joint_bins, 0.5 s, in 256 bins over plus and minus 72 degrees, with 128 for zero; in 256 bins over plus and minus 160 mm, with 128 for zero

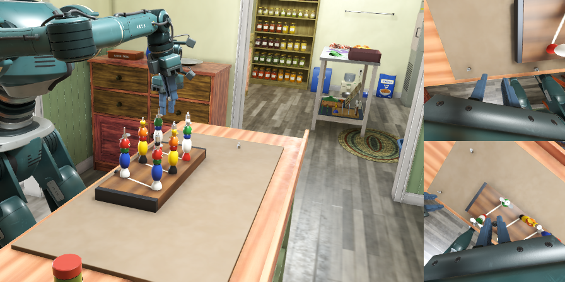R joints 98 9 -86 92 89 -83 34, 442 79 237, 17 19 -97, 77 -64 1, 12. L joints 105 70 -113 128 89 -80 38, 347 275 131, 0 0 -100, -33 -94 0, 31. Torso joints 404. Base. Camera 877 -997 508, -26 91 -33, 95 29 6

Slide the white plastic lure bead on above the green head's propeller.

126 119 124 136 122 131 146 1 117 147 120 116 115 139 100 73 128 128 128 128
